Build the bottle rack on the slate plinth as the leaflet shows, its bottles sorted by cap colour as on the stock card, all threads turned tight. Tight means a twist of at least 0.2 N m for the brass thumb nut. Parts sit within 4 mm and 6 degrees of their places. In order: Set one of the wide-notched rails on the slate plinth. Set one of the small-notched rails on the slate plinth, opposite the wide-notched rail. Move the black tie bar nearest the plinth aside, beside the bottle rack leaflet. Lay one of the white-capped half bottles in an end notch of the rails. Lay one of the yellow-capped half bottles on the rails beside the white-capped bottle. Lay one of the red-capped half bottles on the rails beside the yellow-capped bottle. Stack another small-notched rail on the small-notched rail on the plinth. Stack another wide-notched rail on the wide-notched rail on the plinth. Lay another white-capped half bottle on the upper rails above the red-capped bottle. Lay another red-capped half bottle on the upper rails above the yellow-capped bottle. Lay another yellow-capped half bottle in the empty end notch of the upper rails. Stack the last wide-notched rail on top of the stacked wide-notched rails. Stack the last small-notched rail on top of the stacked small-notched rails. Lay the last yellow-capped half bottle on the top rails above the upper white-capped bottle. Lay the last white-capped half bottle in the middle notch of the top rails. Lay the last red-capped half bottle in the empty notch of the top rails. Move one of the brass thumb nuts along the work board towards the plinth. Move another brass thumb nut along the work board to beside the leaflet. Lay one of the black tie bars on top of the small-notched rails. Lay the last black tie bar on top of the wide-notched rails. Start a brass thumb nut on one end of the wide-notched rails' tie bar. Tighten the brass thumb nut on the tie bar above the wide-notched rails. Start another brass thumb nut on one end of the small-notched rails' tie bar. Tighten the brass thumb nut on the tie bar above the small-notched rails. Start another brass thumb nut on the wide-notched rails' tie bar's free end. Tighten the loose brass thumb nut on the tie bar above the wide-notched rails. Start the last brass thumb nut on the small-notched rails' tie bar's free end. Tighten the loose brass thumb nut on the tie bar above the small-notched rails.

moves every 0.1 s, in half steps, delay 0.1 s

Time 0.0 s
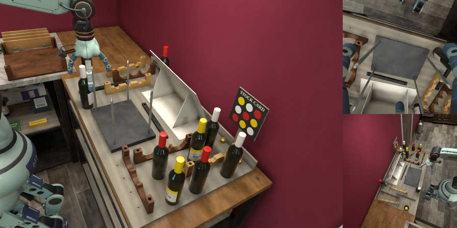C540 R437631449501600500473500596142t500418647i571541647m429541647e358556415

hold
R500492500
R502478500e500480500
R502466500500500498500e500462500
R504466501e500456500
R504486501500500502500e502472502
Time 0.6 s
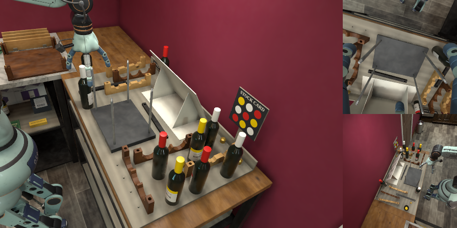C540 R438624449501600500473500596142t500418647i571541647m429541647e357550415

R498500500
R492502499
hold
hold
hold
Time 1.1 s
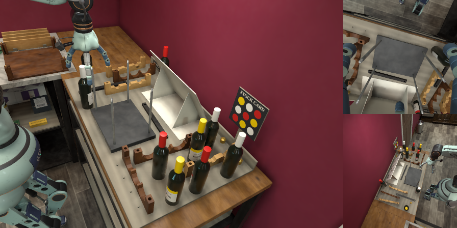C540 R437624449501600500473500596142t500418647i571541647m429541647e357549415

B501502504
B503508517
B506516535
B509524550
B511528558
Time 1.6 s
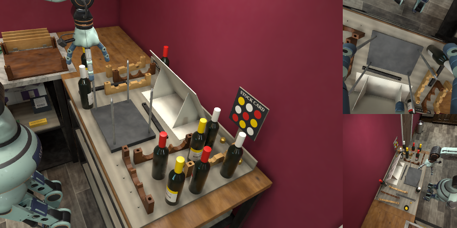C540 R434624462501600500464500593142t500418647i571541647m429541647e358549422

B511529559
B509525551
B506518537
B503508518
hold
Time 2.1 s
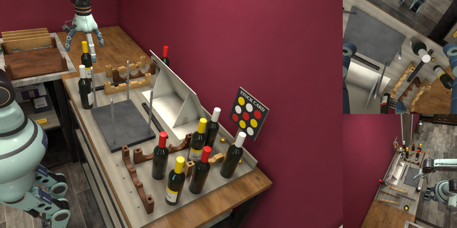C540 R426624487501600500449501586142t500418647i571541647m429541647e358549434

hold
hold
hold
hold
hold
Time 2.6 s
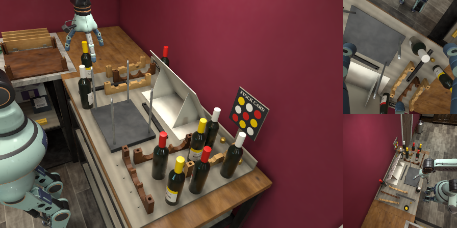C540 R427624486501600500450500586142t500418647i571541647m429541647e358549434

hold
E495502
E477511
E456522
E445527
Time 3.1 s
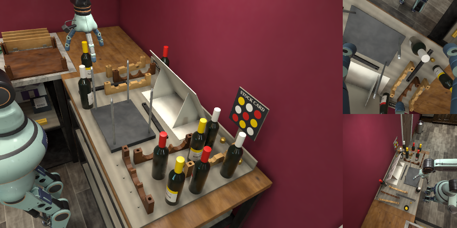C540 R427624486501600500450500586142t500418647i571541647m429541647e358549434

E454522
hold
hold
hold
hold
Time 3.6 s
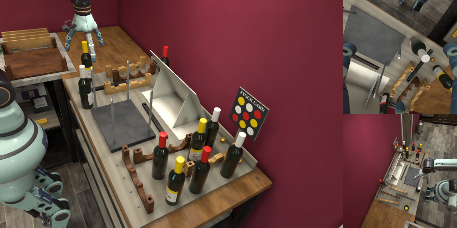C540 R427624486501600500450500586142t500418647i571541647m429541647e358549434

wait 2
R517500507502516500500t500502500i498499500m502499500
R534502516504534503500t500512500i490494500m510494500
R547504524505546505500i490494500m510494500
R554502527507552505500t500510499i491495499m509495499
R559502526508556503500t500506499i491495499m509495499
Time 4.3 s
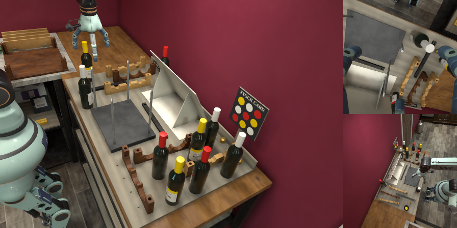C540 R434625490499600503474497596125t500430647i561535647m439535647e366550439

R560502526508556503500t500505500i496498500m504498500
R560502528510556504500t500505500i495497500m504497500
R562502529509556506500t500502501i495497501m505497501
R562502529509554506500t500510501i479488499m521488499
R562504529510554504500t500502500i499500500m501500500
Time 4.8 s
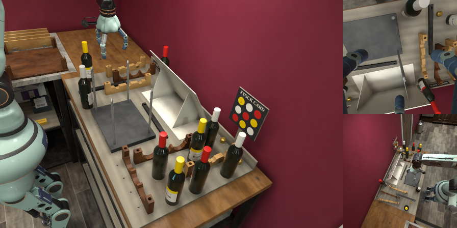C540 R451625498497599512526489596105t500437647i551530647m448529647e379553447

R562502527510556504500t500503500i499499500m501500500
R562502527509556506500t500498500i509505500m491505500
R566502529511556506500t500499500
R566502527512554504500
R564502527512554504500
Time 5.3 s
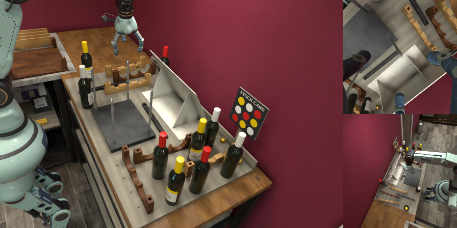C540 R468626506501598521571485569102t500440647i551529647m449529647e392559452

R564502527511554506500
R566502527513556506500
R567502525513556506500
R567502525515554507500
R566502527515552507500
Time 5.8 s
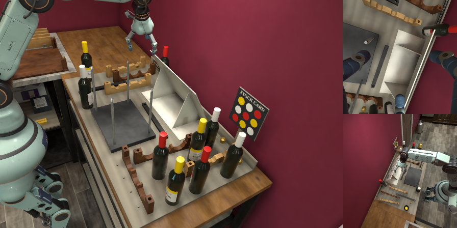C540 R486626513508595530596485523104t500440647i552530647m448530647e404566457

R567504525515554507500
R567504523515554507500
R567502523517554507500
R565502523519552507500
R558502520517546507500
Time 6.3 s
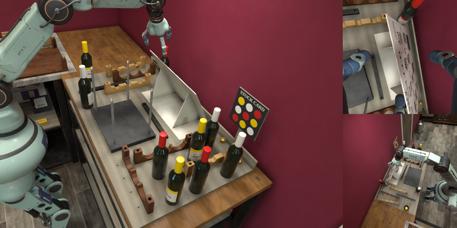C540 R506627521519591538594495467104t500440647i552530647m448530647e416577461

R546502516513538504500
R527500511508522501500
hold
hold
hold
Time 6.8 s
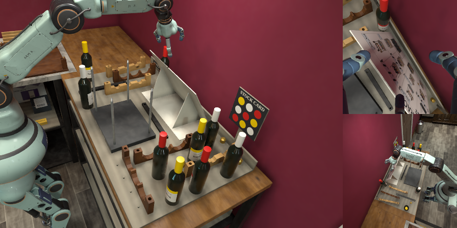C540 R512627523523589540587499450104t500440647i552530647m448530647e419581462

hold
B500503500
B500509500
B500516500
B499522501
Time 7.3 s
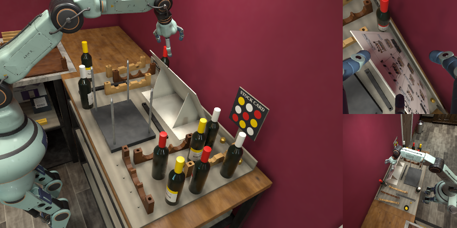C540 R512627525523589540587499451104t500440647i552530647m448530647e417581465

B499527501
B500531501
B500533501
B499534502
B499535502
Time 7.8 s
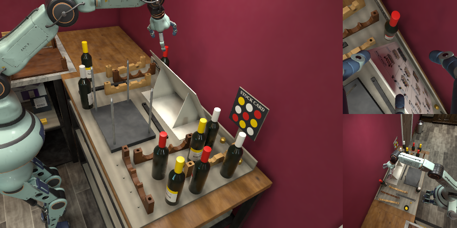C540 R503627540523589540587499451104t500440647i552530647m448530647e409581480

B500534501
B500531501
B500527501
B499523501
B499517501
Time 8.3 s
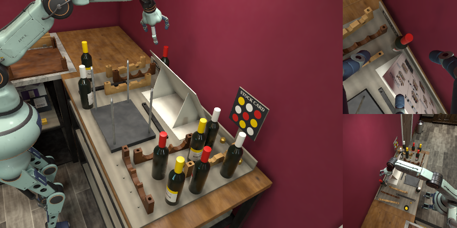C540 R494627555523589540587499452104t500440647i552530647m448530647e400581494

B500510500
B500504500
hold
hold
hold
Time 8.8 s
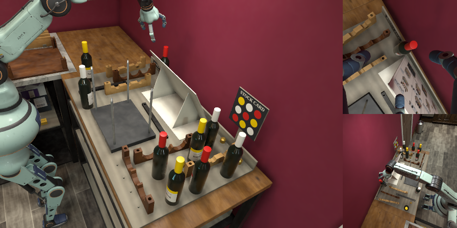C540 R492627558523589540588499452104t500440647i552530647m448530647e399581496

hold
hold
hold
hold
R484520511496508509500t500513500i490494500m510495500
R468542523493516517500
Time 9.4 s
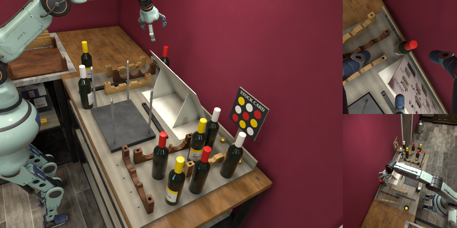C540 R490628559522590539586501450099t500443647i550529647m450529647e399581497

R458562529490522523500i490494500m510494500
R456572531488524524500i496498500m504497500
R456582533484526523500t500502500i496498500m504497500
R458586531482526519500t500504500i496498500m504498500
R462590530483526515500t500503499i496498499m504498499
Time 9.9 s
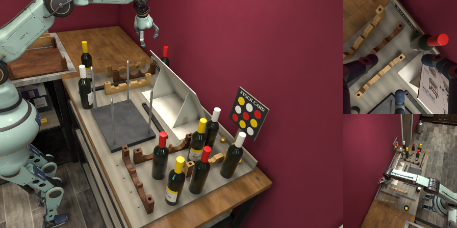C540 R479646566511596525573509433077t500453647i540523647m460523647e398586505

R465590528481524513500t500514497i483490496m517490496
R465590524482522511500t500506499i493496499m507496499
R467590525482520509500t500498501i503502501m497502501
R467590525484518507500
R468594523487516506500
